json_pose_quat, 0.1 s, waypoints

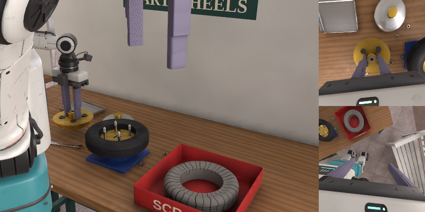R 280 -276 492, 0 0 -100, 0 -100 0, 128. L 311 462 80, -1 0 -100, 53 -85 0, 37. Base. Camera 53 -747 620, 41 82 -39, 90 -44 1
{"right": {"position": [0.280, -0.276, 0.492], "rotation": [0.000, 1.000, -0.001, 0.000], "gripper": 0.128}, "left": {"position": [0.311, 0.462, 0.080], "rotation": [0.001, -0.961, -0.277, 0.004], "gripper": 0.037}, "base": [0.000, 0.000, 0.000]}

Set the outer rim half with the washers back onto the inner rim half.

{"right": {"position": [0.280, -0.277, 0.491]}, "left": {"position": [0.342, 0.391, 0.150], "rotation": [0.008, -0.961, -0.276, 0.004], "gripper": 0.000}, "base": [0.000, 0.000, -0.001]}
